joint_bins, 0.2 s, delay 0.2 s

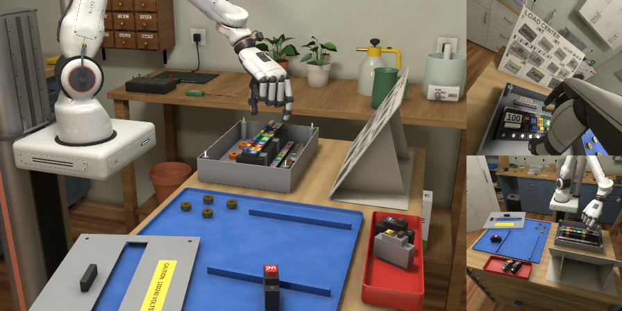R joints -43 11 117 -63 55 83, 519 273 140, -1 -2 -100, 93 -37 0, 62, tips 21 9 177, 21 123 178, 9 62 105, -14 57 94, -31 56 84. Torso joints 578. Base. Camera 951 -1203 599, -32 87 -36, 94 34 -2

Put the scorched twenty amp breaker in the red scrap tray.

129 132 130 123 116 131 115 128 128 128 128 128 128 128 128 128 128 128 128 128 128 128 128 128 128 128
